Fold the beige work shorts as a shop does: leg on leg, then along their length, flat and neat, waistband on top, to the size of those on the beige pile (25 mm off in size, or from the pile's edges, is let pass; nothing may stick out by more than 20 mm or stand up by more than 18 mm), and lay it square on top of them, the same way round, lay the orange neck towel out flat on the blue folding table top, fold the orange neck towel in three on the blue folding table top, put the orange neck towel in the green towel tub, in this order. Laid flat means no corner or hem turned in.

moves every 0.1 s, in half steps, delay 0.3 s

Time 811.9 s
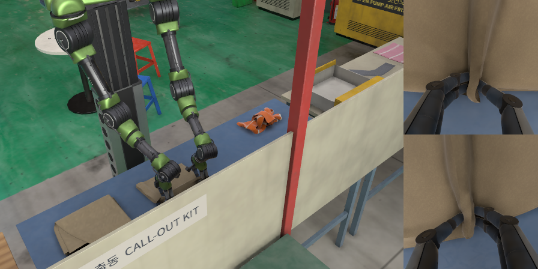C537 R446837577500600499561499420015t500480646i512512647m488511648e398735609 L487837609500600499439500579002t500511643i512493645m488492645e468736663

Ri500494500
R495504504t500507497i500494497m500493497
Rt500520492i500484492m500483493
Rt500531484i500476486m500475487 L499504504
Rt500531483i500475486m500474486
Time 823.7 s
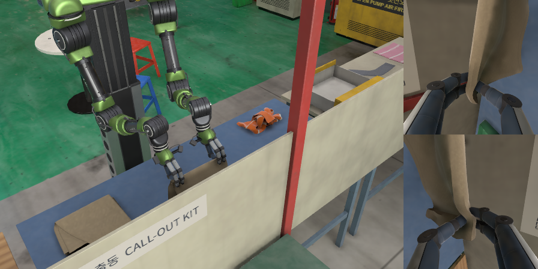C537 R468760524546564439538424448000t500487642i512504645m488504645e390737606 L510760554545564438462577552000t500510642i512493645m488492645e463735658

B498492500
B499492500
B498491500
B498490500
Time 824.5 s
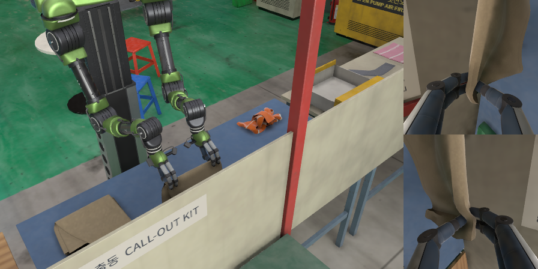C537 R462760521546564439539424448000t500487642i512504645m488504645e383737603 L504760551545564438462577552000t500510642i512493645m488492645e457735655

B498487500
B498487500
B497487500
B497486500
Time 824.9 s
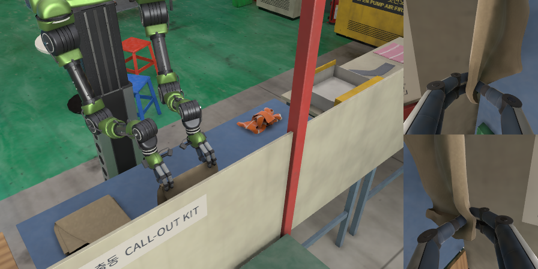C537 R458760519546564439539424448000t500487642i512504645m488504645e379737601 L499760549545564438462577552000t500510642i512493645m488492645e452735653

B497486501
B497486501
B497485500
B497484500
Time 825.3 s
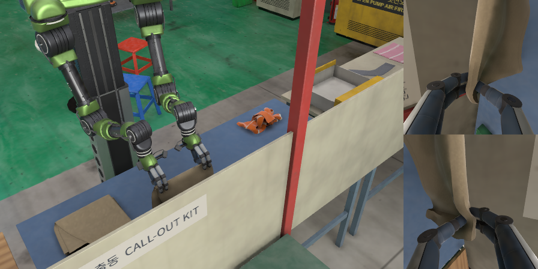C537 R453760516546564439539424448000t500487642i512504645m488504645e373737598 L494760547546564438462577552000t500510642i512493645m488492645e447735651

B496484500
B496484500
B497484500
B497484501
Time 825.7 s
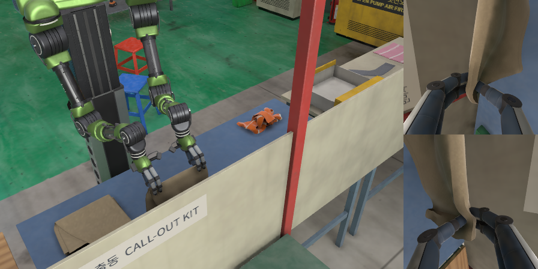C537 R447760514546564439539424448000t500487642i512504645m488504645e367737596 L488760544546564439462577552000t500510642i512493645m488492645e441735648

B497484501
B496483500
B496483500
B496482500
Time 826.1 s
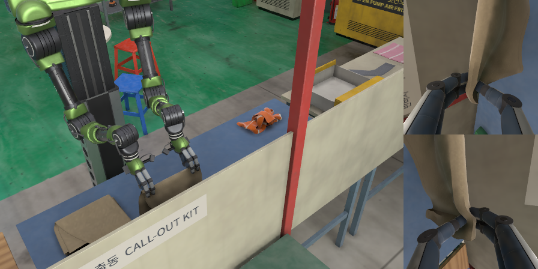C537 R441760511546564439539424448000t500487642i512504645m488504645e361737593 L482760542546564439462577552000t500510642i512493645m488492645e435735645

B497482501
B496482501
B496483500
B496482500
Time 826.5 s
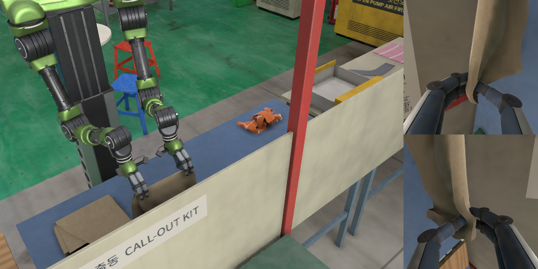C537 R434760508546564439539423449000t500487642i512504645m488504645e354737589 L475760538546564439462577552000t500510642i512493645m488492645e428735642

B497482500
B496482501
B496482500
B496482500
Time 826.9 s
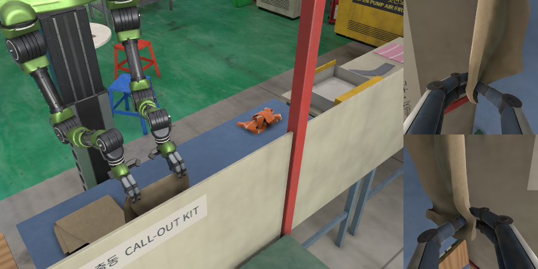C537 R428760505546564439539424449000t500487642i512504645m488504645e349737587 L469760536546564439462577552000t500510642i512493645m488492645e423735640

B497482500
B496482501
B496482501
B496483501
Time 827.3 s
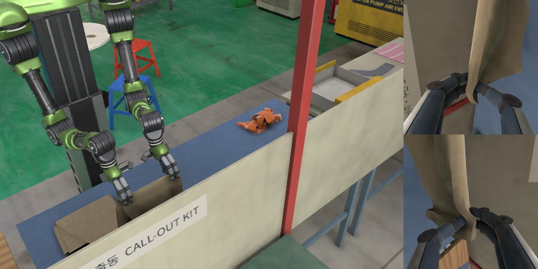C537 R420760501546564439539423449000t500487642i512504645m488504645e341737583 L462760532546564439462577552000t500510642i512493645m488492645e414735635

B497483500
B497482500
B496482500
B496483501
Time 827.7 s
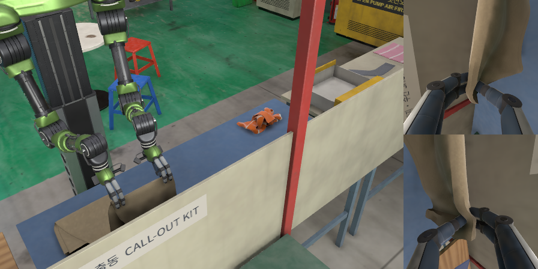C537 R414760498546564439539424449000t500487642i512504645m488504645e334737580 L455760529546564439461577552000t500510642i512493645m488492645e407735632

B496484500
B497483500
B497483500
B497484501
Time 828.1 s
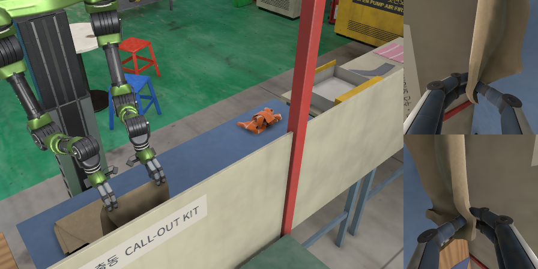C537 R407760495546564439539424449000t500487642i512504645m488504645e327737577 L448760526546564439461577552000t500510642i512493645m488492645e401735629

B496485500
B496485500
B497485500
B497485501
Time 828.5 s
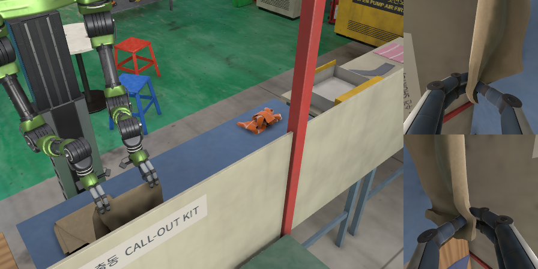C537 R401760492546564439539424449000t500487642i512504645m488504645e321737574 L442760523546564439461577552000t500510642i512493645m488492645e394735626

B497485501
B497486500
B497486500
B497487500
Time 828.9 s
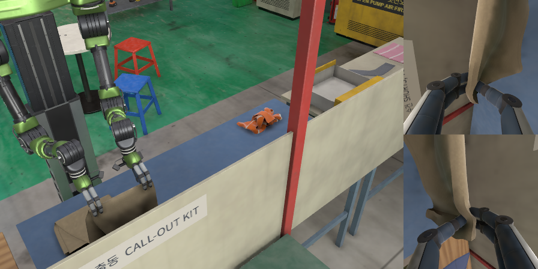C537 R395760489546564439539424449000t500487642i512504645m488504645e316737571 L437760521546564439461577551000t500510642i512493645m488492645e389735624

B498487501
B498488500
B497488500
B497489500
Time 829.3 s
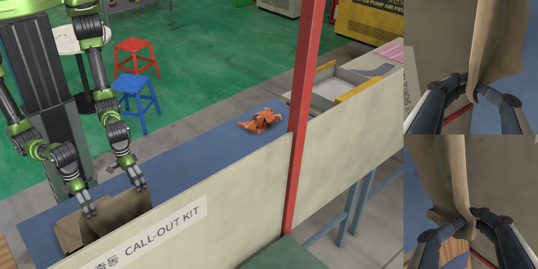C537 R390760487546564439539424449000t500487642i512504645m488504645e310737568 L431760518546564439461577551000t500510642i512493645m488492645e384735621

B498489501
B498490500
B498490500
B498491500
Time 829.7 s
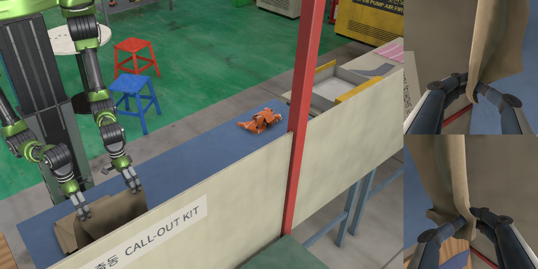C537 R386760485546564439539424449000t500487642i512504645m488504645e306737566 L427760516546564439461577551000t500510642i512493645m488492645e379735619

B498491501
B498492500
B499493500
B499493500
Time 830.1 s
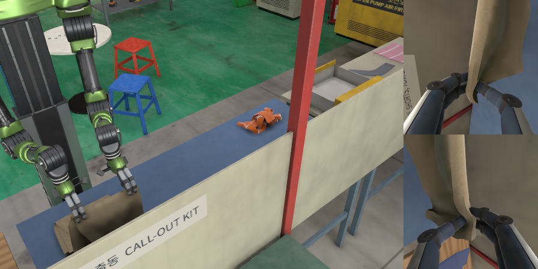C537 R382760483546564439539424449000t500487642i512504645m488504645e303737564 L423760514546564439461577551000t500510642i512493645m488492645e375735618

B499494500
B499494500
B499495500
B499496500
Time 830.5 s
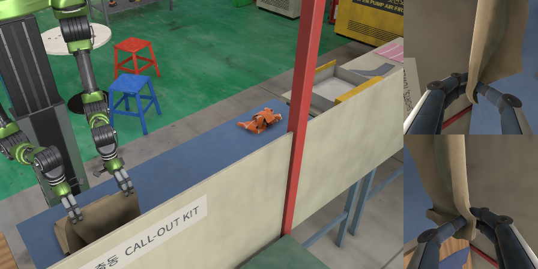C537 R380760482546564439539424449000t500487642i512504645m488504645e300737563 L421760513546564439461577551000t500510642i512493645m488492645e373735616

B499497500
B499497500
B499497500
hold
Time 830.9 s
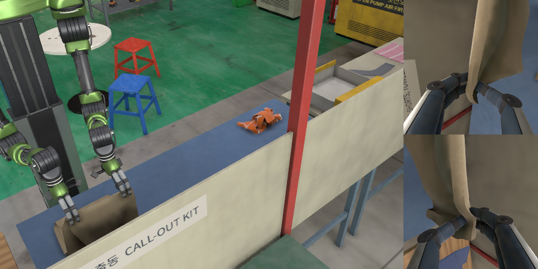C537 R378760481546564439539424449000t500487642i512504645m488504645e299737562 L419760512546564439461577551000t500510642i512493645m488492645e371735616

B500499500
hold
hold
hold
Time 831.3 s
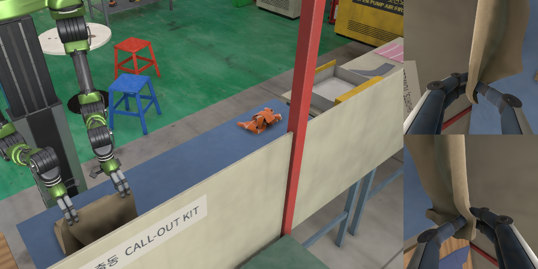C537 R377760480546564439539424449000t500487642i512504645m488504645e297737562 L418760512546564439461577551000t500510642i512493645m488492645e370735615

hold
hold
hold
L499498502
hold
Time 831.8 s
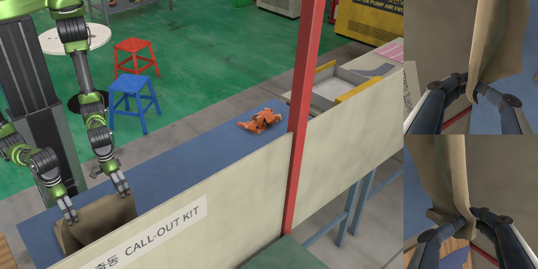C537 R377760480546564439539424449000t500487642i512504645m488504645e297737562 L418760512546564439461577551000t500510642i512493645m488492645e370735615

R500500500 L500500500
R502502493 L503502495
R505506486 L505506488
R507510481 L507510481
R510514476 L510514476
R511518472 L511518472
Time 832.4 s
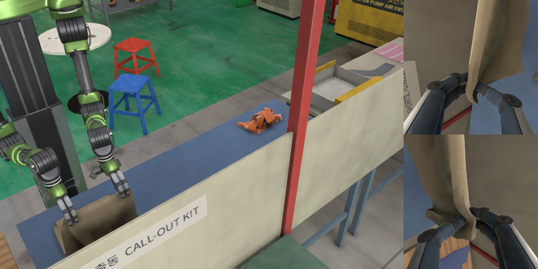C537 R377761480546564439539424449000t500487642i512504645m488504645e298737561 L418761511546564439461577551000t500510642i512493645m488492645e371735614

R512524468 L512524470
R509530466 L512530468
R510538468 L510540468
R505548472 L507548473
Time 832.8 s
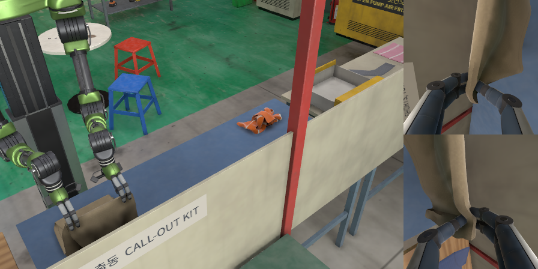C537 R379763476546564439539424449000t500487642i512504645m488504645e300735559 L420763507546564439461577551000t500510642i512493645m488492645e372732611

R500558484 L502558483
R493564496 L495564497
R486564510 L486564510
R479564522 L480564524
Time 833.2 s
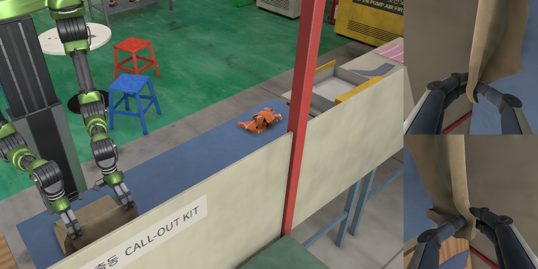C537 R381770470546565439539424449000t500487642i512504645m488504645e301733556 L422770501546564439461576551000t500510642i512493645m488492645e373730607

R474560534 L476560534
R472554541498500499500 L472554543498500499500
R469548548 L471548547
R469542552 L469542554498500499500
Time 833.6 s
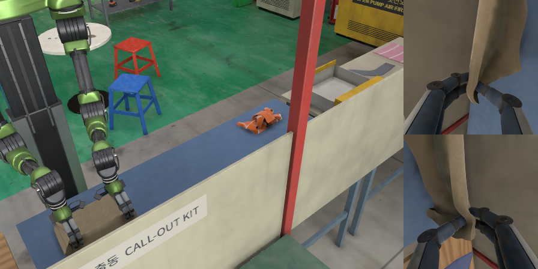C537 R379781471546564439539424449000t500487642i512504645m488504645e298736559 L420781502546564439461577551000t500510642i512493645m488492645e371732610

R466538557498500499500 L468538556498500499500
R466534559 L466534559
R467532561498500499500 L467532561498500499500
R469530562 L470530564
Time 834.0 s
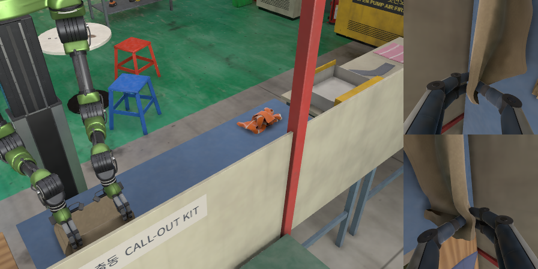C537 R375788477547564439539423449000t500487642i512504645m488504645e294739564 L416788508547564439462577551000t500510642i512493645m488492645e369736616

R470528564498500499500 L472528566498500499500
R472526566 L472526566
R472526566498500499500 L472526566498500499500
R472524566 L472526566
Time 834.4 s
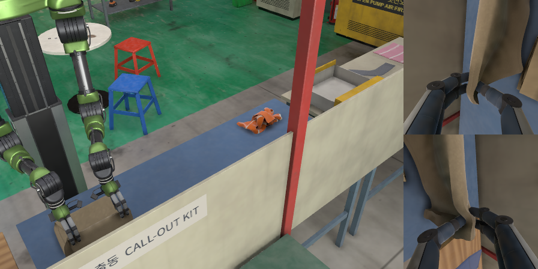C537 R369794487547563438538422450000t500487642i512504645m488504645e285743574 L410794519547563438462578550000t500510642i512493645m488492645e364741629

R468526565498500499500 L470526566
R467526563 L470526564499500498500
R468526565 L470526564
R468528565499500498500 L470526564498500499500
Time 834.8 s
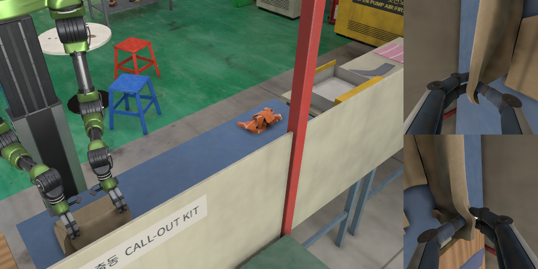C537 R365798498547562437538421451000t500487642i512504645m488504645e278745581 L406799529547562437462579549000t500510642i512493645m488492645e361744639

R467526563 L470526564498500499500
R467528563 L468528565
R465526561498500499500 L467528563
R465528561 L465528561
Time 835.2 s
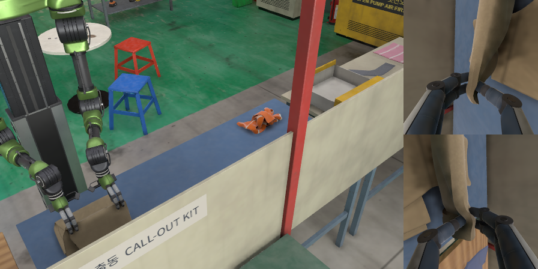C537 R360803508548561437537421451000t500487642i512504645m488504645e270746588 L401803539548561437463579549000t500510642i512493645m488492645e357746649

R462530560 L462530560498500499500
R461532556 L462532558
R461536554498500499500 L461534556
R461536554 L461536554498500499500
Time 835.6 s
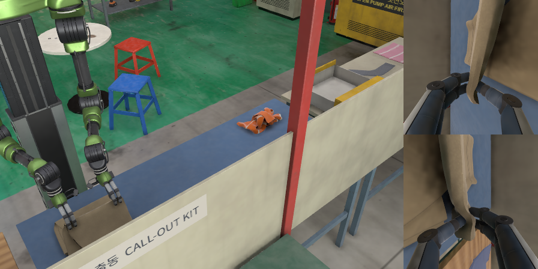C537 R355807516548561437537420452000t500487642i512504645m488504645e265746592 L396807547548561437463580548000t500510642i512493645m488492645e355746657

R461538554 L463538554
R460538552498500499500 L463538554498500499500
R464538549 L466536551498500499500
R466534544 L467536546
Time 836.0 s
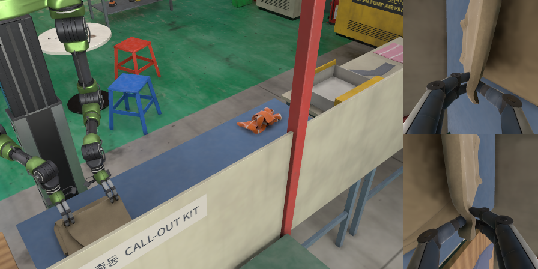C537 R349813525548560436536420453000t500487642i512504645m488504645e255745597 L390813557549559436464580547000t500510642i512493645m488492645e353745668

R470532541499500498500 L472534541499500498500
R473530536499500498500 L475530536
R475528532 L478528533498500499500
R480524526498500499500 L479524529
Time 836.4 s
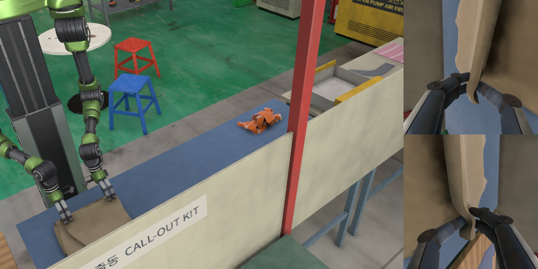C537 R344819532549559435536419453000t500487642i512504645m488504645e251744599 L385819563549559436464581546000t500510642i512493645m488492645e353745672

R482520524 L484520523
R485516521 L485516521
R489512513 L490512515
R494506508
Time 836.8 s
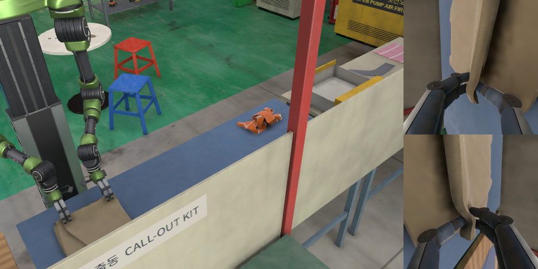C537 R340824538549558435535418454000t500487642i512504645m488504645e246743600 L381824569550557435465582545000t500510642i512493645m488492645e354744677

L497502505
hold
hold
hold
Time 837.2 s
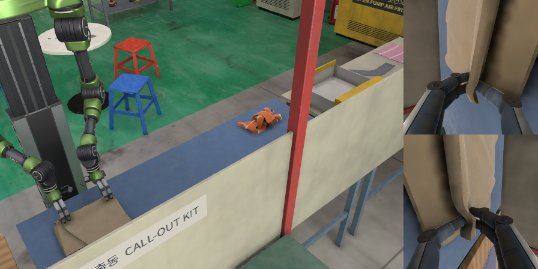C537 R338826539549557434535418454000t500487642i512504645m488504645e245743600 L379826571550557435465582545000t500510642i512493645m488492645e355744678

hold
L499498502
R497500505 L497500505
R495500505 L496500507499500498500
R492502510498500499500 L492502510
R489504513 L491502513
R486506516497498497500 L488504516498500499500
R484506519 L486504518497500497500
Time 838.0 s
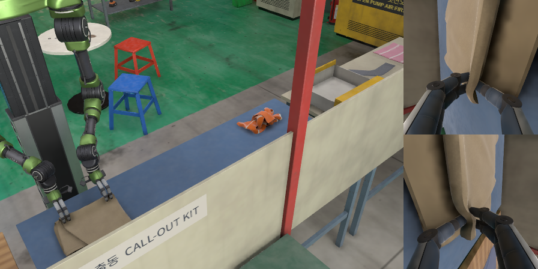C537 R338826540549557435535418454000t500487642i512504645m488504645e245743600 L379826571550557435465582545000t500510642i512493645m488492645e355744678

R484506519 L485506521
R484506519498500499500 L485506521497502497500
R484506519497500497500 L485506521
R484508519 L487506520496500499500
